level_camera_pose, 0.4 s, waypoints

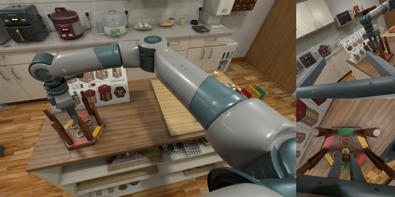R -314 485 364, 0 100 0, 60 0 -80, 21. L -608 287 64, 24 7 97, 92 31 -25, 128. Base. Head -28 45. Camera 579, 0 70 71, 100 0 0
R421621341500600500560500420021 L348572266524507597592531475128 B500500500 E500500

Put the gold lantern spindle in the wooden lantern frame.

R422622341500600500561500421036
